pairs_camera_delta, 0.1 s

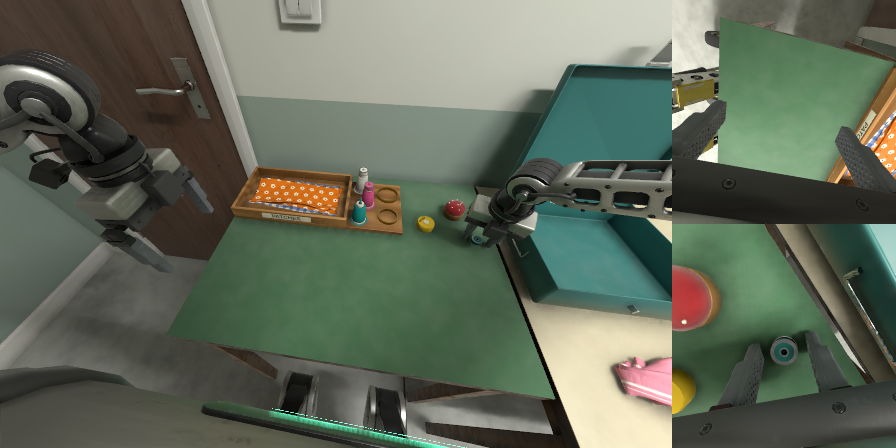R 350 35 551, 10 50 86, 86 38 -33, 43. L -244 15 365, 10 65 75, 14 -76 64, 110. Base. Head 9 50. Camera 1239, 0 -64 -76

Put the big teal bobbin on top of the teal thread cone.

R: position x=+0 y=-1 z=-1 grip=-24 | L: position x=+0 y=+0 z=+0 | base forward=+0 left=+0 turn_left=+0.0
